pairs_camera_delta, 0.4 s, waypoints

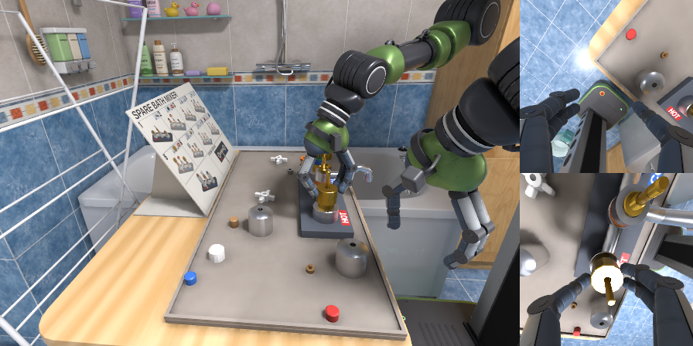R 143 31 626, 11 89 45, 95 -23 21, 40, tips 0 -29 145, 12 28 146, -12 29 147. L 230 89 412, 2 90 43, -52 -36 77, 74, tips 0 46 145, 12 -45 146, -12 -45 147. Base. Camera 406, -3 -90 -43

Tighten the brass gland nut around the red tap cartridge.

R: position x=+0 y=+0 z=+1 rotation rx=+1.5 ry=+48.0 rz=+22.4 grip=-19 thumb thumb_x=+0 thumb_y=+27 thumb_z=-10 index index_x=+0 index_y=-18 index_z=-6 middle middle_x=+0 middle_y=-19 middle_z=-6 | L: position x=+0 y=+0 z=+0 grip=+1 thumb thumb_x=+0 thumb_y=+0 thumb_z=+0 index index_x=+0 index_y=+0 index_z=+0 middle middle_x=+0 middle_y=-1 middle_z=+0 | base forward=+0 left=+0 turn_left=+0.0
